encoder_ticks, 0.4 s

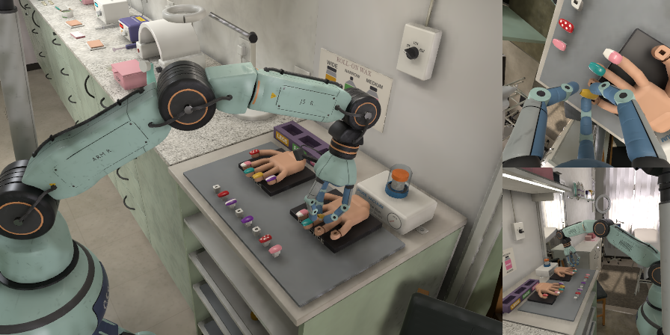R joints -1 46 53 -9 89 -19, 570 -25 981, -27 -16 -95, 88 35 -31, 19, tips 0 -21 147, 14 7 148, -14 8 148. Torso joints 255. Base. Camera 287 -707 1619, 15 80 -58, 98 -18 -1
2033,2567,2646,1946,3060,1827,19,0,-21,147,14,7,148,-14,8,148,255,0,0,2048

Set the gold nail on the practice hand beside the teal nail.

2033,2574,2661,1946,3038,1830,17,0,-21,147,13,7,147,-13,7,147,255,0,0,2048
